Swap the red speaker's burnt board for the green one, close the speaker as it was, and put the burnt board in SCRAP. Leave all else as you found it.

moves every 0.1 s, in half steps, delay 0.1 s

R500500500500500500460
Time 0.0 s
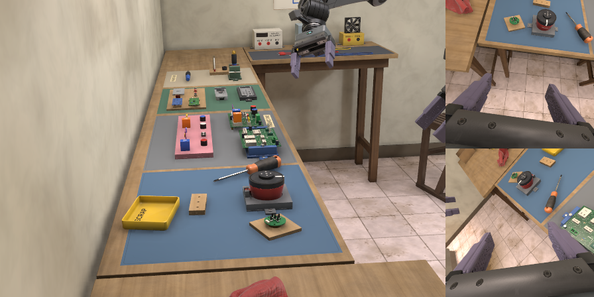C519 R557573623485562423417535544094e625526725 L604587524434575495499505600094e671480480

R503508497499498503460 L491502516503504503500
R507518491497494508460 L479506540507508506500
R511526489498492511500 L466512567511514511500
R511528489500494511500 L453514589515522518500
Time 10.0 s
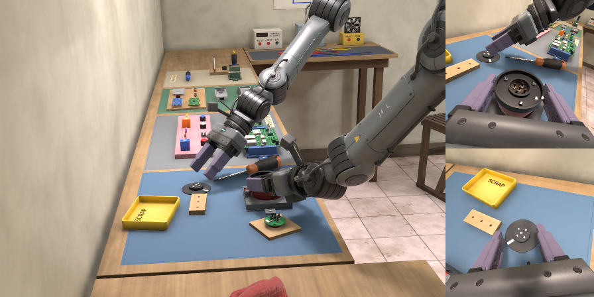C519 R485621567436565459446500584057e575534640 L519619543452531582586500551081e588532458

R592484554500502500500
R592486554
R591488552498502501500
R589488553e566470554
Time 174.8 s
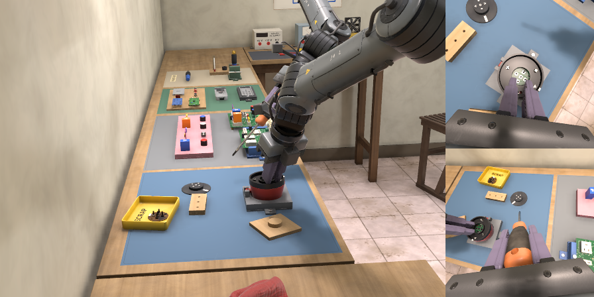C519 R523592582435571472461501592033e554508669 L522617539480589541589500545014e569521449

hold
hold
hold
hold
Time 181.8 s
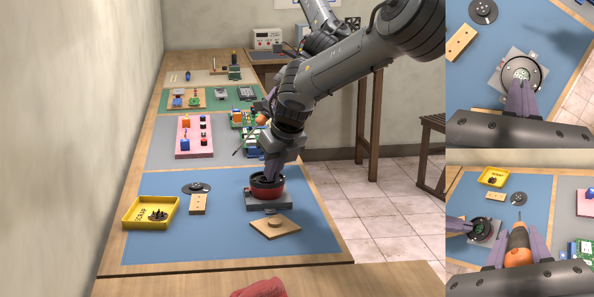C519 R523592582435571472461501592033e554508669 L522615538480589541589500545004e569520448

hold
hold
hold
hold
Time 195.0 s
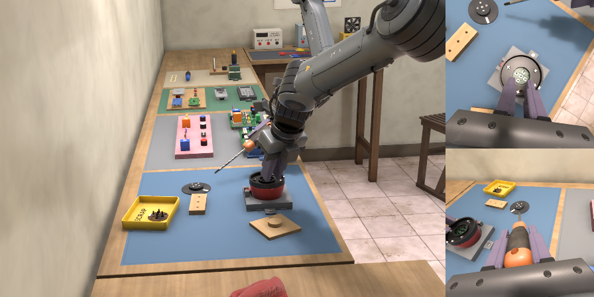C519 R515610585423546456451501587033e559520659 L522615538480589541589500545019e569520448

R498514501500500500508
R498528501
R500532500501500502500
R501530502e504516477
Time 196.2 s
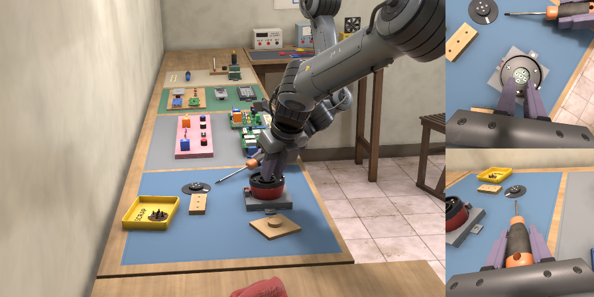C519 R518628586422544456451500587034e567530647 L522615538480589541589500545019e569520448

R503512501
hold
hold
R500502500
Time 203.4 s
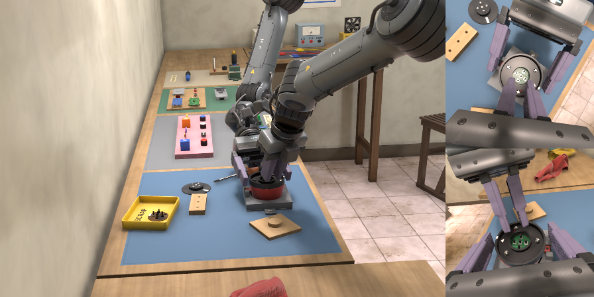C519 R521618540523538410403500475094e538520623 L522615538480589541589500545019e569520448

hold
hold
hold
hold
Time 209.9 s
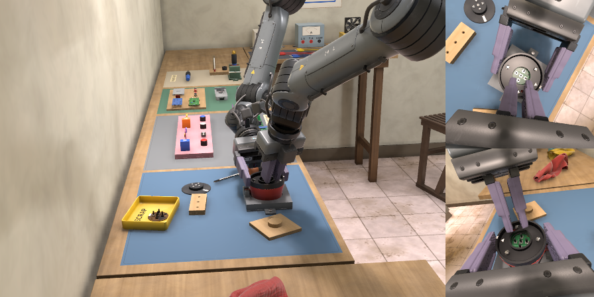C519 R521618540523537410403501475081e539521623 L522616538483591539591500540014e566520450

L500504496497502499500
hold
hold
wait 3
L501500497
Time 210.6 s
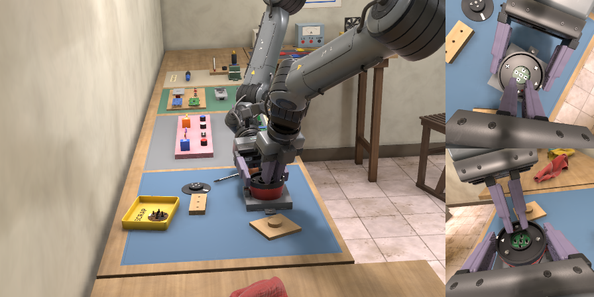C519 R521618540523537410403501475081e539521623 L522617538484591538592500540014e566520450

hold
hold
L501500497500500500495
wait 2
L499498498
hold
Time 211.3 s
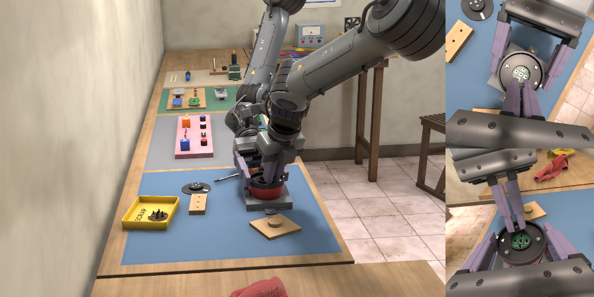C519 R521618540523537410403501475081e539521623 L522617537484591538592500540008e566520450

L499500498
hold
L502502499
L502504499
hold
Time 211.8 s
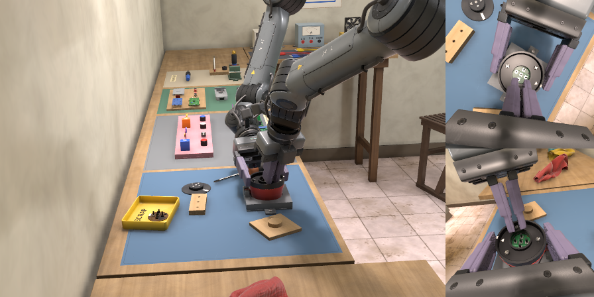C519 R521618540523537410403501475081e539521623 L522617538484591538592500540008e566520450

L499504498
L500504500
L500504500
hold
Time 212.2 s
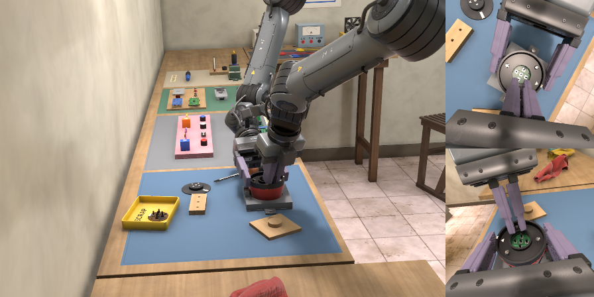C519 R521618540523537410403501475081e539521623 L522618538484591538592500540008e566520451

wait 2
L501500497500500500503
L501500497500500500503
L499500498500500500503
L500500500500500500503
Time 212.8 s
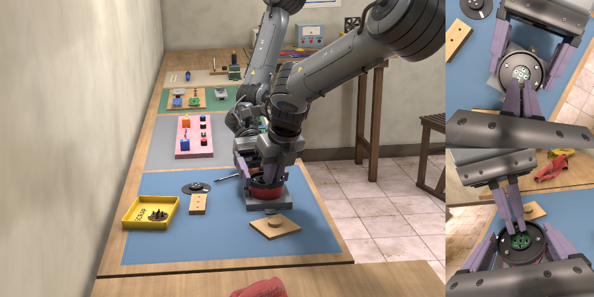C519 R520618540523537410403501475081e539521623 L522618538484591538592500540011e566520450

L500500500500500500496
L501500497
hold
hold
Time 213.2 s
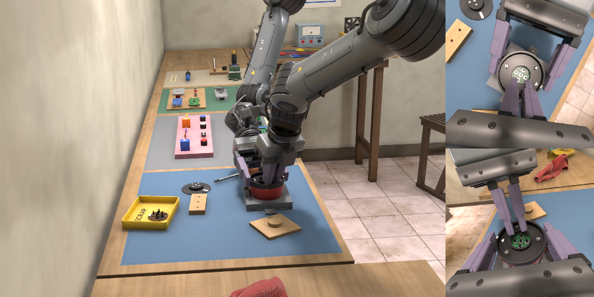C519 R520618540523537410403501475081e539521623 L522618538484591538592500540011e566520450

hold
hold
hold
hold
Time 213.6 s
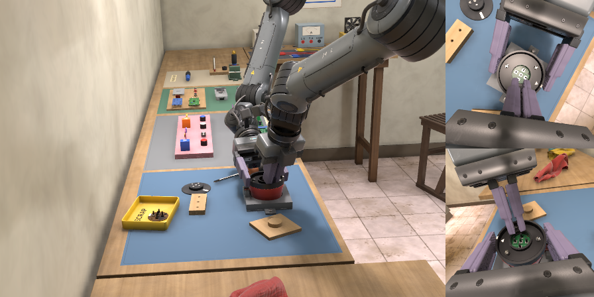C519 R520618540524537410403502475081e539521623 L522618538484591538592499540007e566520450

hold
L499498498
hold
hold
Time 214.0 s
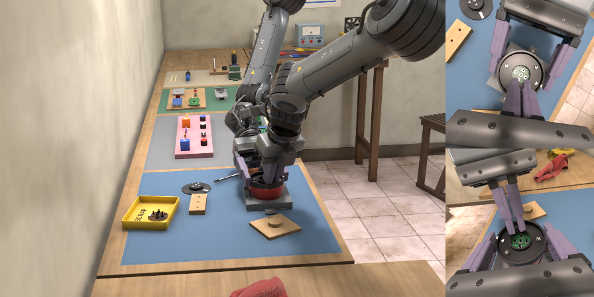C519 R520618540523537410403501475081e539521623 L522618538484591538592499540007e566520450

L501498497
L501496497
hold
hold
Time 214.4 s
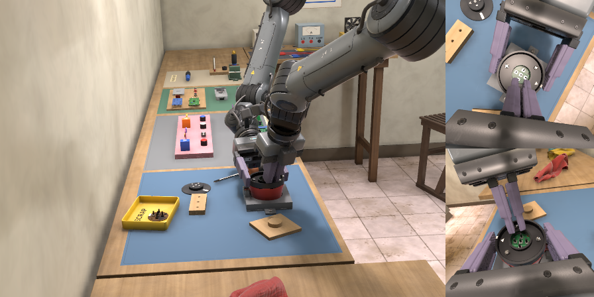C519 R520618540524537410403501475081e539521623 L522617538484591538592500540007e566520450

hold
hold
hold
L501498497
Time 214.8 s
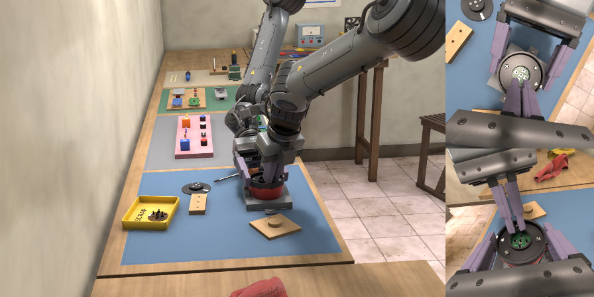C519 R520618540523537410403501475081e539521623 L522617538484591538592500540007e566520450

hold
hold
hold
hold
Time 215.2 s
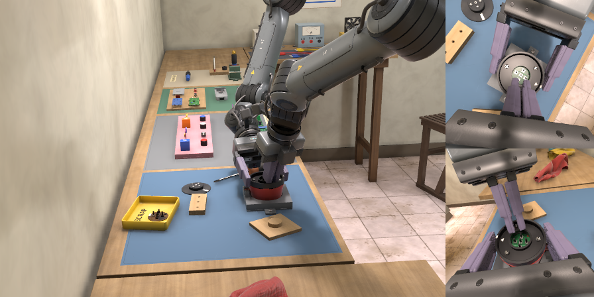C519 R520618540524537410403502475081e539521623 L522617538484591538592500540004e566520450

R500504500501500502510
R500502500501500502508
hold
hold
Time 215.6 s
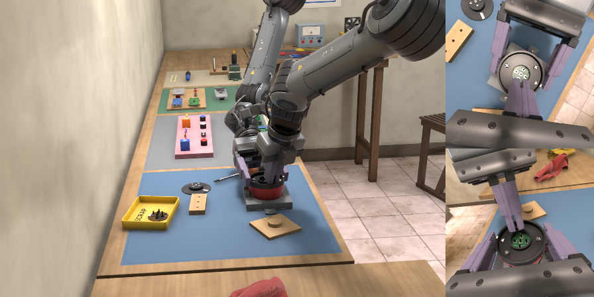C519 R520618540523537410403501475083e539521623 L522617537484591538592500540004e566520450

R500500500500500500500
hold
hold
hold
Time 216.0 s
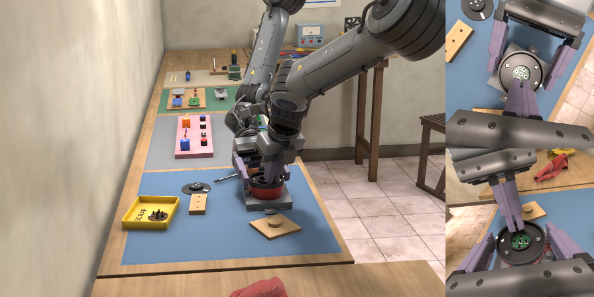C519 R520618540523537410403502475089e539521623 L522617537484591538592500540004e566520450

hold
hold
hold
hold
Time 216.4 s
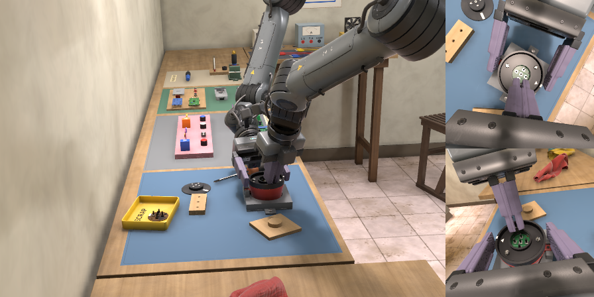C519 R520618540523537410403501475089e539521623 L522617537484591538592500540004e566520450

hold
hold
hold
hold
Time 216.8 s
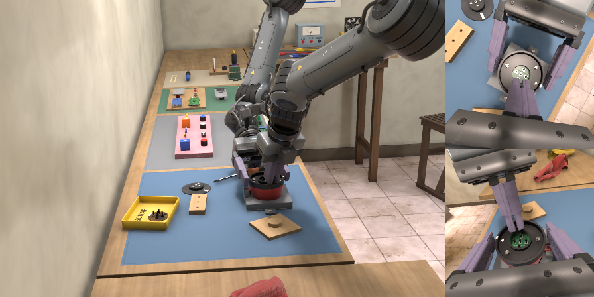C519 R520618540523537410403501475089e539521623 L522617537484591538592500540004e566520450

hold
hold
hold
hold
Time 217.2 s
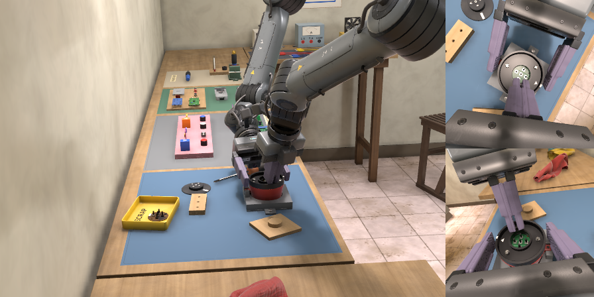C519 R520618540523537410403501475089e539521623 L522617537484591538592500540004e566520450

hold
hold
hold
hold
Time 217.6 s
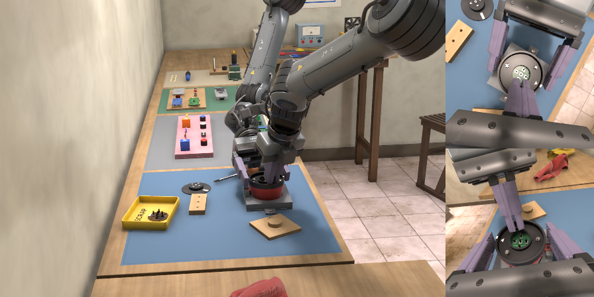C519 R520618540523537410403501475089e539521623 L522617537484591538592500540004e566520450

hold
hold
hold
hold
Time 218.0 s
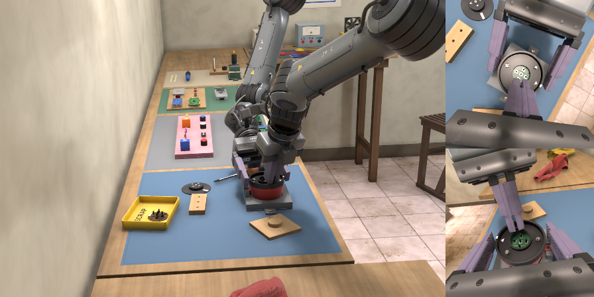C519 R520618540523537410403501475089e539521623 L522617537484591538592500540004e566520450

hold
hold
hold
hold
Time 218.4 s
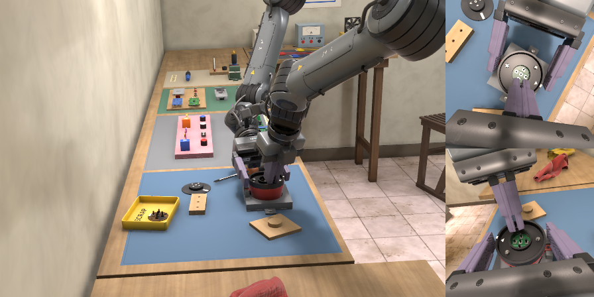C519 R520618540523537410403501475089e539521623 L522617537484591538592500540004e566520450

hold
hold
hold
hold
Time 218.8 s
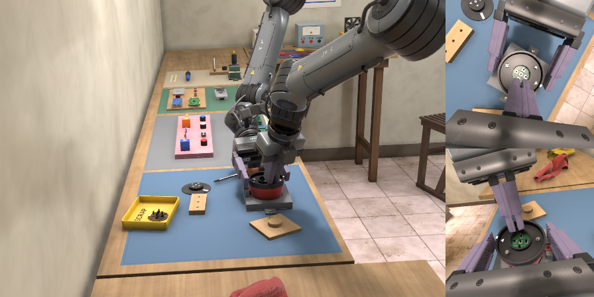C519 R520618540523537410403501475089e539521623 L522617537484591538592500540004e566520450

hold
hold
hold
hold
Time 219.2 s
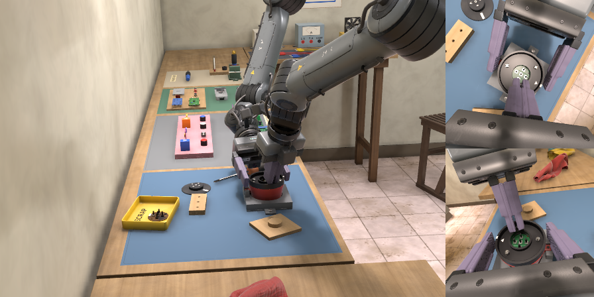C519 R520618540523537410403501475089e539521623 L522617537484591538592500540004e566520450

hold
hold
hold
hold
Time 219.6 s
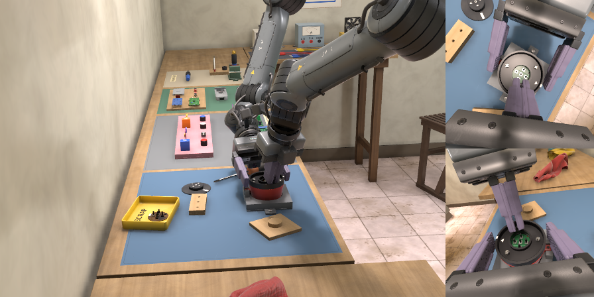C519 R520618540523537410403501475089e539521623 L522617537484591538592500540004e566520450

R500490500495496498500
R500478500489492498500 L499498503503500501500
R500474500487492499500
R501476502489492498500 L499498503
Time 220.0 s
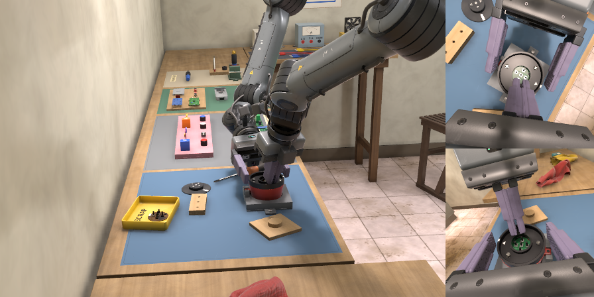C519 R520615540528531409404501471089e539521622 L522617538483591539592500540004e566520450

R501486502493494498500
hold
hold
hold
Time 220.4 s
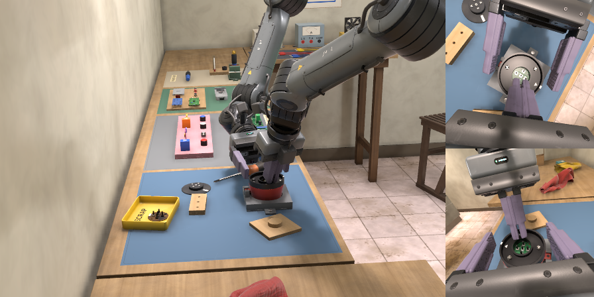C519 R521613540530528409405501468089e540522622 L522617538483591539592500540004e566520450

hold
hold
hold
R501500497500500500475 L500500500501500502510
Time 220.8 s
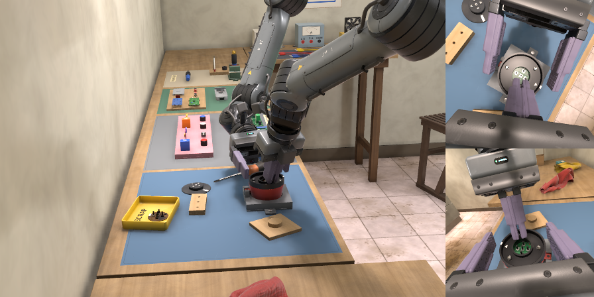C519 R521613540530528409405501469089e540522622 L522617538483591539592500540004e566520450

R502500493
R503500490
R503500490
R503500492
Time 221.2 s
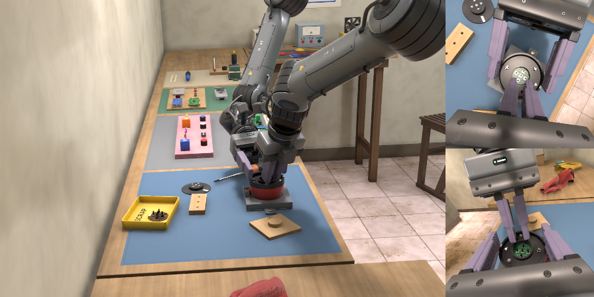C519 R521613539530528409405501469064e540522621 L522617538483590539592500540014e566520450

R503500492
R502502495
R499506498
R500508500
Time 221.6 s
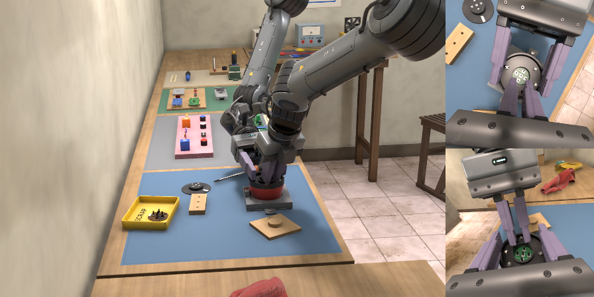C519 R521613538530528409405501469064e540522619 L522617538483590539592500540014e566520450

R501508502
R501508502
R500506500
hold
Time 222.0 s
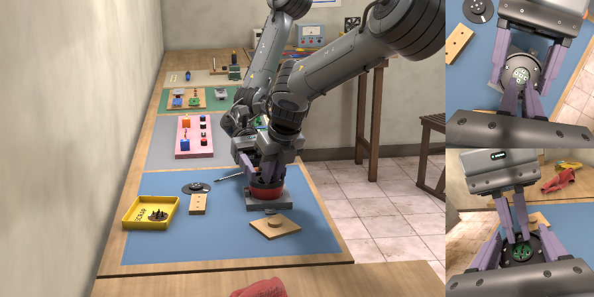C519 R521614537530527409405500468064e542524618 L522617538483590539592500540014e566520450

R503506501
hold
hold
hold
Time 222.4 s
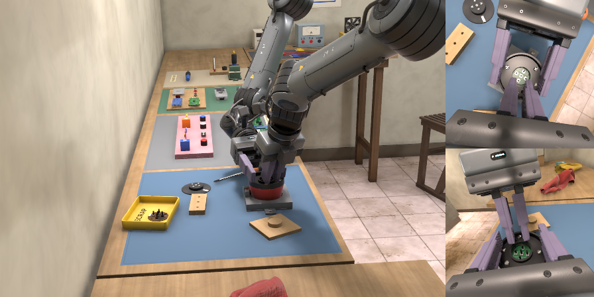C519 R521614537530527409405499468064e542524617 L522617538483590539592500540014e566520450

hold
hold
hold
L500500500499502498497
L499502498497504499500
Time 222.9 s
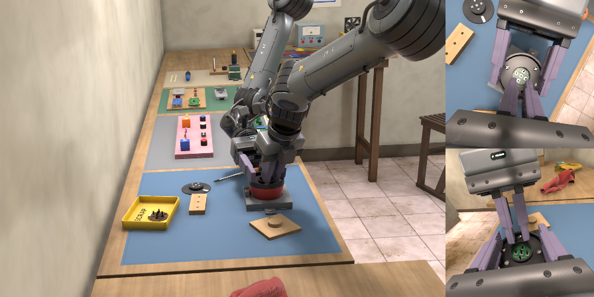C519 R521614537530527409405499468064e542524617 L521617538484591539592500539014e566520450

L499502498497504499500
R503506503 L503502501497504499500
L501500502497506499500
L500500500497506499500
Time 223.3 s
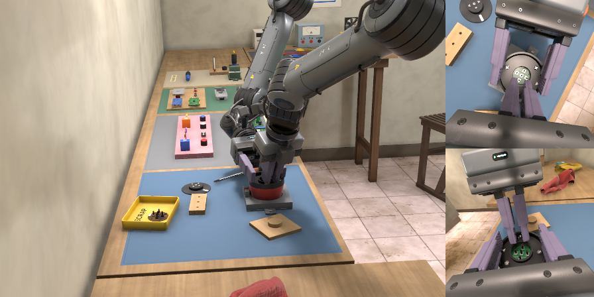C519 R521614537530527409405499468064e542524617 L521617538486591538594500535011e564520451

L499502498
L502504499
L502504499
L500504500
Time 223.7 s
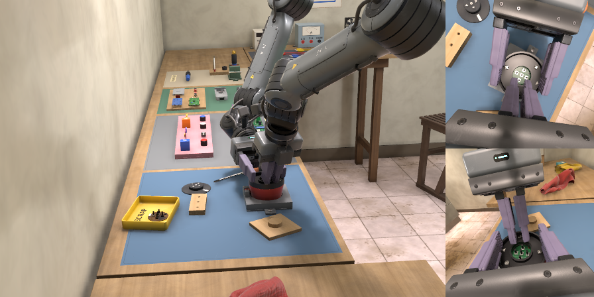C519 R521614537530527409405499468064e542524617 L522618538486592538594500535011e564520451

L500506500
hold
hold
hold
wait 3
